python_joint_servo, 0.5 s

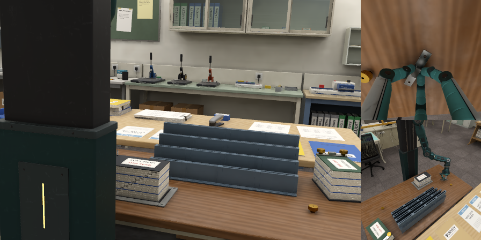R joints -47 12 65 -41 -77 -85, 373 215 17, 0 0 -100, -78 62 0, 10, tips 0 -23 153, 7 4 152, -8 5 152. Torso joints 793. Base. Camera -813 -439 461, 95 23 -19, 24 -97 4
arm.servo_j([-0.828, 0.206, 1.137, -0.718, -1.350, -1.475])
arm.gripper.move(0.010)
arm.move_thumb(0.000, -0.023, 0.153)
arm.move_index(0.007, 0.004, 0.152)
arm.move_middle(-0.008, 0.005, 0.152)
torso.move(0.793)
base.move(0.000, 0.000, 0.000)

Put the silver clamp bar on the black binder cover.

arm.servo_j([-0.830, 0.187, 1.247, -0.708, -1.424, -1.531])
arm.gripper.move(0.000)
arm.move_thumb(0.000, -0.011, 0.148)
arm.move_index(-0.001, -0.002, 0.147)
arm.move_middle(0.000, -0.002, 0.147)
